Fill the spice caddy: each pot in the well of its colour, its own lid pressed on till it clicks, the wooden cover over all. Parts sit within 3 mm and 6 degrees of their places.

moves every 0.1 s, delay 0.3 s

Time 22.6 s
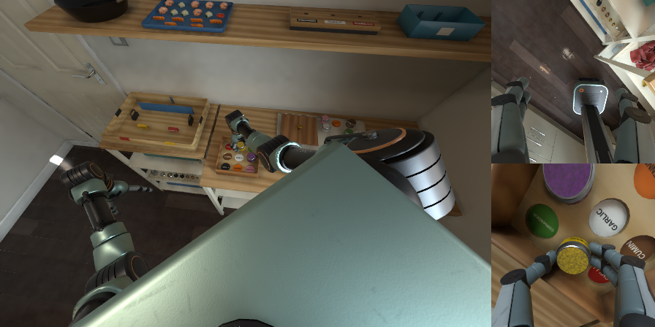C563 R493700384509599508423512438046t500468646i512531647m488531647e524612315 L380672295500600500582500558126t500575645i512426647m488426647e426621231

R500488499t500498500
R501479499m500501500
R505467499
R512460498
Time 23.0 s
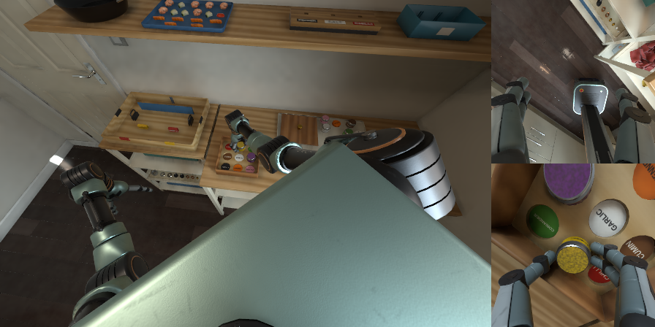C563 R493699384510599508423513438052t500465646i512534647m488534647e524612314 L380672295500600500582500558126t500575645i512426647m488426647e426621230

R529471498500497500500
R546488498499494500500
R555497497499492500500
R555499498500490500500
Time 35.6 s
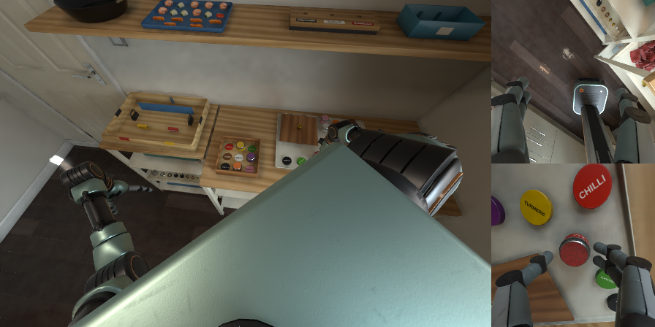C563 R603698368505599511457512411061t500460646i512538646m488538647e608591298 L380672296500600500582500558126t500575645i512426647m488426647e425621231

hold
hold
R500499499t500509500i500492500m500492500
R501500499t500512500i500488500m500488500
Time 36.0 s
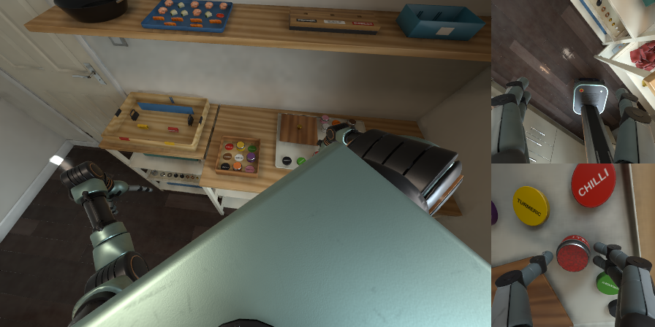C563 R603700368505599511457512411061t500460646i512538646m488538647e606594297 L380672296500600500582500558126t500575645i512426647m488426647e426621231

Rt500512500i500488500m500488500
Rt500503499i500498500m500498500
Rt500506498i500497499m500497499
Rt500511497i500494498m500494498
Rt500510497m500493498
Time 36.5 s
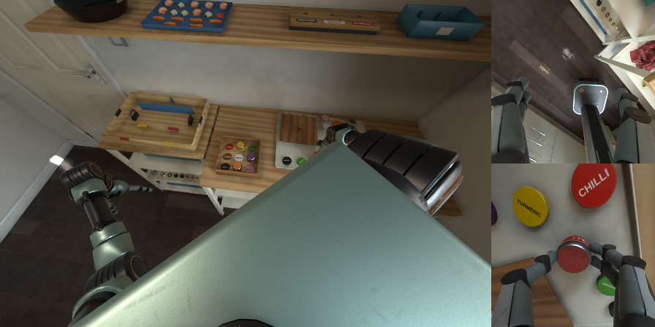C563 R603700368505599511457513411046t500468646i512531647m488531647e606595297 L380672296500600500582500558126t500575645i512426647m488426647e426621231

R500498499t500511497i500491498m500491498
R500492499t500510498
R500484499
R500473499500498500500
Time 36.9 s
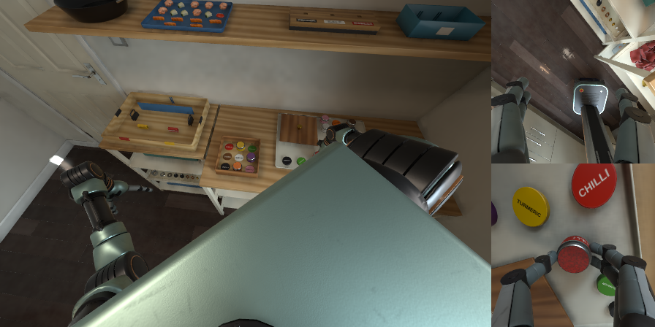C563 R603700368505599511457512411046t500469645i512532646m488532647e606595297 L380672296500600500582500558126t500575645i512426647m488426647e426621231

R499465499500495500500
R497465500500490500500
R494473501500487501500
R490483503499488501500
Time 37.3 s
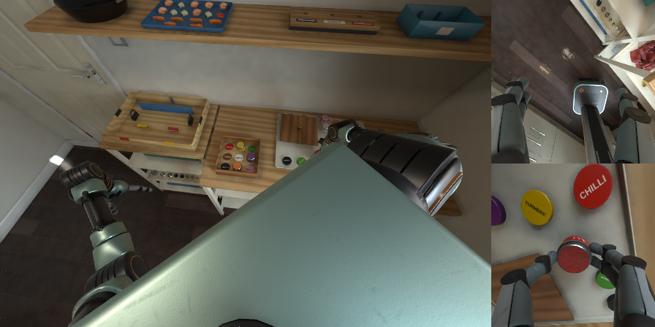C563 R603695368505599511458513410045t500469645i512531646m488531646e610588299 L380672296500600500582500558126t500575645i512426647m488426647e426621231

R489493504499491500500
R492497502500495500500
hold
hold
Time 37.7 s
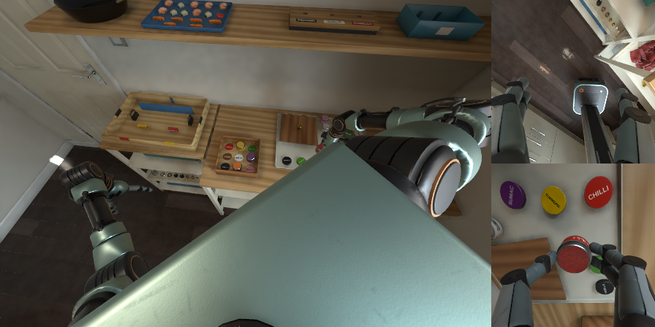C563 R601684369503599512473512405045t500469645i512531646m488531646e613570307 L380672296500600500582500558126t500575645i512426647m488426647e425621231

hold
hold
B499500506
B497499515
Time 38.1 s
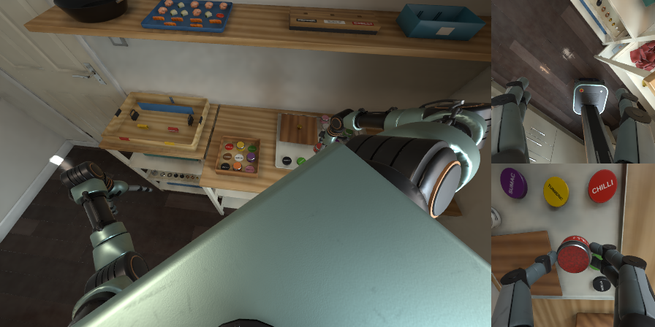C563 R599683370503599512477512403045t500469645i512531646m488531646e613571306 L380672296500600500582500558126t500575645i512426647m488426647e425621231

B495498527
B494497537
B492496547
B490495555
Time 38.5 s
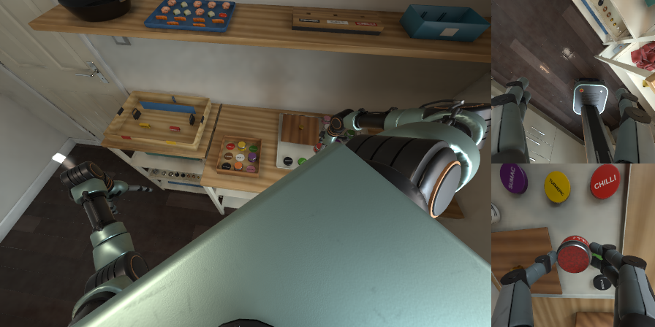C563 R599683370503599512477512403045t500469645i512531646m488531646e613571306 L380672295500600500582500558126t500575645i512426647m488426647e426621230

B489494563
B489494570
B488494573
B487493578
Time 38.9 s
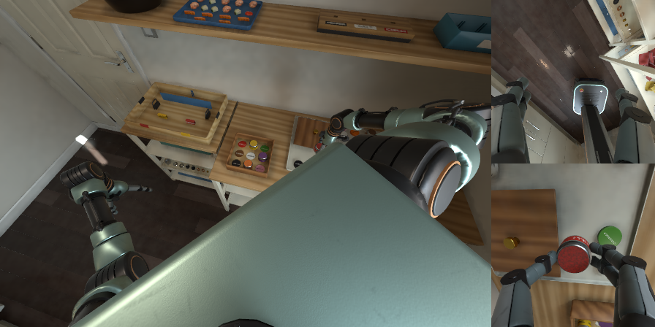C563 R599683370503599512477512403045t500469645i512531646m488531646e613571306 L380672295500600500582500558126t500575645i512426647m488426647e426621231

B486492580
B487493578
B487493577
B488494573
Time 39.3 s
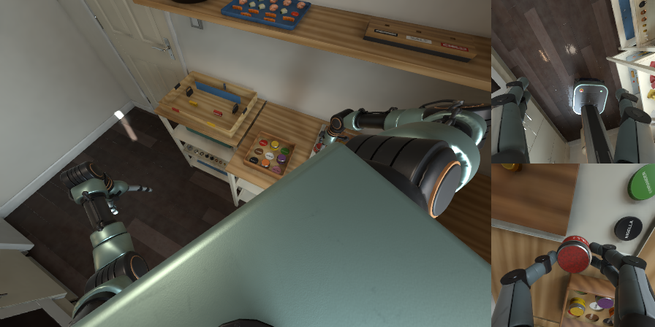C563 R599683370503599512477512403045t500469645i512531646m488531646e613571306 L380672295500600500582500558126t500575645i512426647m488426647e426621231

B489494568
B490495562
B490495555
B492496545
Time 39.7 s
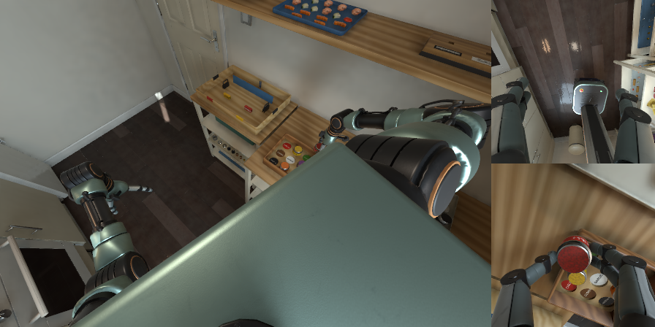C563 R599683370503599512477512403045t500469645i512531646m488531646e613571306 L380672296500600500582500558126t500575645i512426647m488426647e425621231

B494497537
B496498526
B497499515
hold
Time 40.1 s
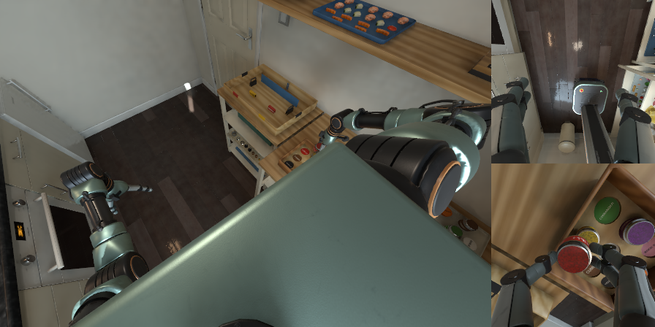C563 R599683370503599512477512403046t500469645i512531646m488531646e613571306 L380672296500600500582500558126t500575645i512426647m488426647e426621231

hold
hold
hold
R497499501500498500500
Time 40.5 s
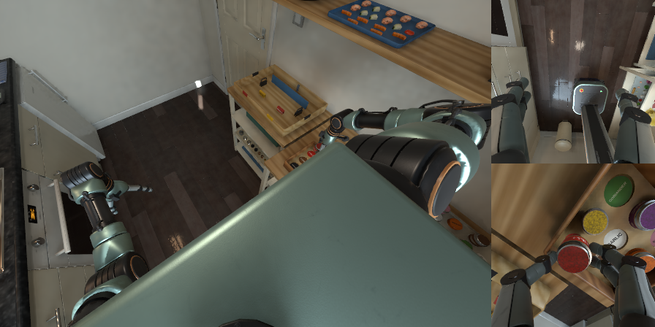C563 R599683370503599512477512403046t500469645i512531646m488531646e613571306 L380672296500600500582500558126t500575645i512426647m488426647e425621231

R493500503500497500500
R491501504501496500500
R491501504501496500500
R495500502
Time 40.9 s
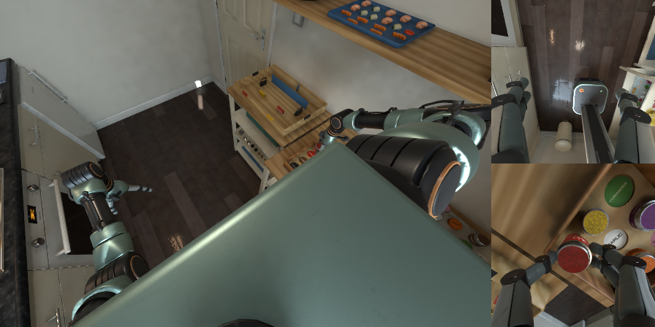C563 R598683370502599512478512403045t500469645i512531646m488531646e613572306 L380672296500600500582500558126t500575645i512426647m488426647e426621231

R498499500
hold
hold
R503504499500499500500
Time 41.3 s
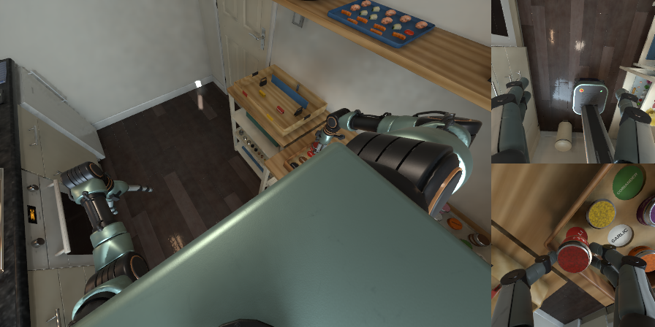C563 R595684373502599512483512402045t500469645i512531646m488531646e612578304 L380672296500600500582500558126t500575645i512426647m488426647e426621231

R505511499500498500500
R503518499
R501522499
R500520498
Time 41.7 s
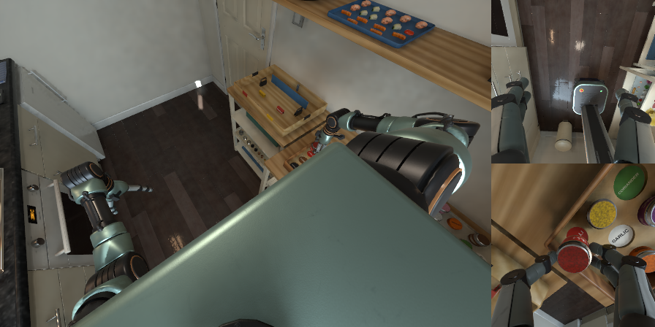C563 R596685373502599512483512402045t500469645i512531646m488531646e611580303 L380672296500600500582500558126t500575645i512426647m488426647e426621231

R499516498
R499511499
R499508498
R500504498
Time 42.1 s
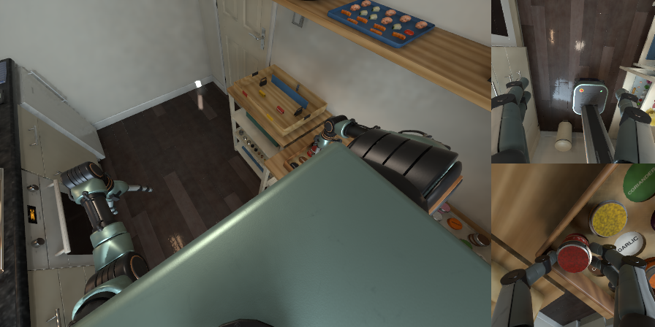C563 R596694373501599512484512402045t500469645i512531646m488531646e606592300 L380672296500600500582500558126t500575645i512426647m488426647e425621231

R501503499
hold
hold
hold
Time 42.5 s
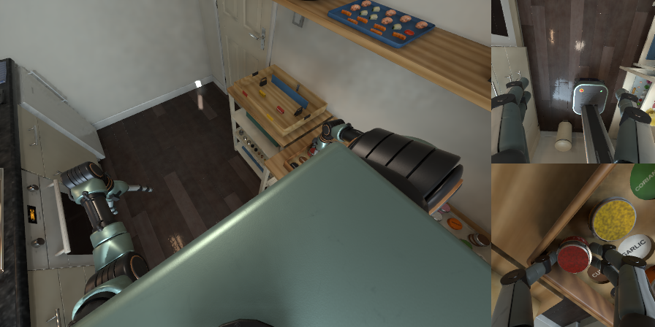C563 R596699373501599512485512402045t500469645i512531646m488531646e603597299 L380672296500600500582500558126t500575645i512426647m488426647e426621231

Rt500505499i500496499m500496499
R500498498t500501500i500500501m500500501
R500497498t500499500i500502500m500502500
Rt500497500i500503500m500503500
Rt500497500i500503500m500503500
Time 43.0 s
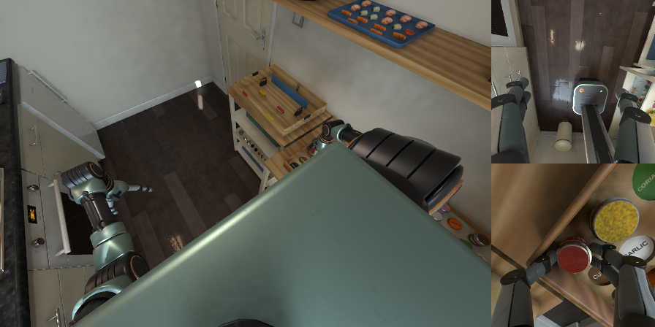C563 R597699373502599512484512402046t500468645i512532646m488531646e602598299 L380672296500600500582500558126t500575645i512426647m488426647e426621231

R500496499i500502500m500502500
R500488499t500498500
R501478499t500498500
R506468497
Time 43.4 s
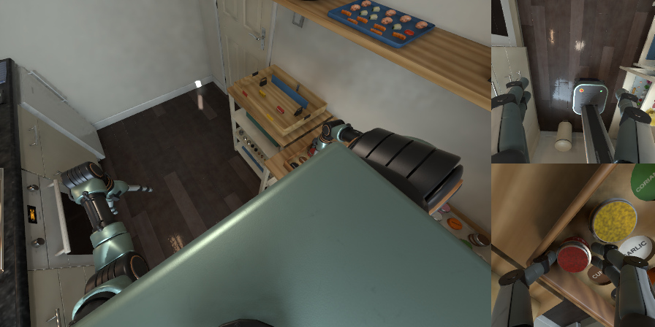C563 R597699373502599512484512402052t500466646i512535647m488535647e603597299 L380672296500600500582500558126t500575645i512426647m488426647e426621231

R511463494500501500500
R519473490500511500500
R527489486500524500500
R531497485500534500500
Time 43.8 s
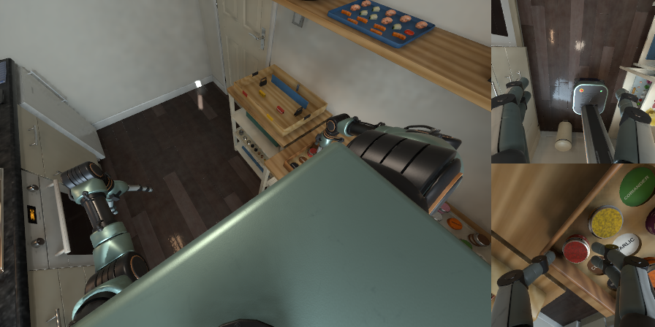C563 R598689372502599513484513402054t500464646i512535647m488535647e609587301 L380672296500600500582500558126t500575645i512426647m488426647e426621231

R530498486500538500500
R529498486500540500500
R530498485500542500500
R529498486500541500500
